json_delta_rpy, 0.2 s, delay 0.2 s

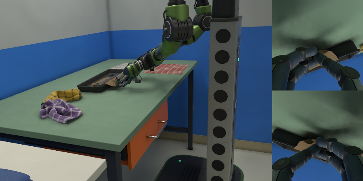R 458 -120 833, 74 4 -67, -36 87 -35, 0, tips 0 -4 141, 12 5 144, -12 3 144. L 427 113 833, 74 4 -67, 27 90 35, 0, tips 0 3 145, 12 -9 145, -12 -6 148. Base. Camera -269 1350 1204, 41 -87 -28, -91 -42 -5

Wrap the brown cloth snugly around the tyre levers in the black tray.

{"right": {"thumb": {"thumb_x": 0.0, "thumb_y": -8.8, "thumb_z": 6.9}, "index": {"index_x": 0.0, "index_y": 6.1, "index_z": 5.1}, "middle": {"middle_x": 0.0, "middle_y": 4.9, "middle_z": 5.2}}, "left": {"position": {"x": -0.3, "y": -0.1, "z": -0.1}}}
